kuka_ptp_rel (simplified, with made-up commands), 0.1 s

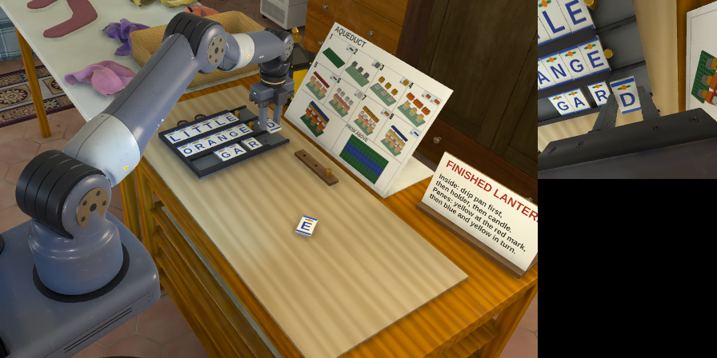R joints -15 75 31 0 74 -68, 694 172 73, -1 -1 -100, 99 -11 -1, 34. Torso joints 539. Base. Camera -182 -663 878, 56 53 -64, 72 -69 6

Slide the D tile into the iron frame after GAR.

PTP_REL {A1 -0.09, A2 0.52, A3 0.04, A4 0.00, A5 -0.55, A6 0.10}
GRIP(0.1)
